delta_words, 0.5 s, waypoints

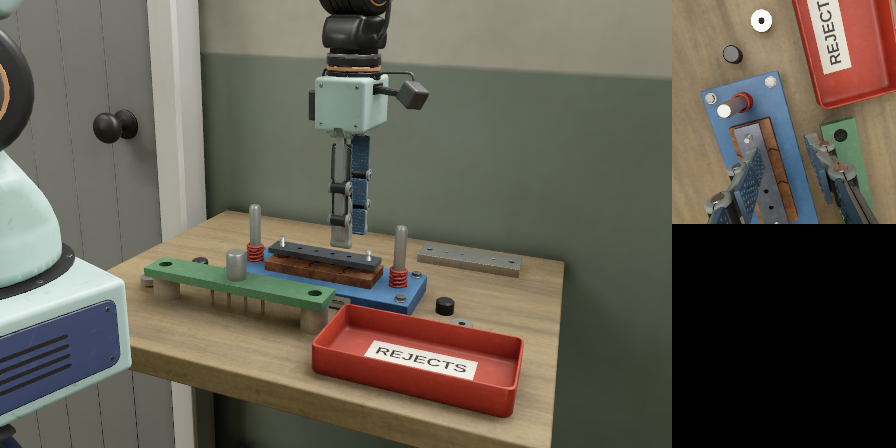R 25 239 722, 1 100 0, -36 0 -93, 46. Base. Camera 355, 1 31 95, 100 -3 0

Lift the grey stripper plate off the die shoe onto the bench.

R left 31 down 23 away 56 tipaway 0 B500500500
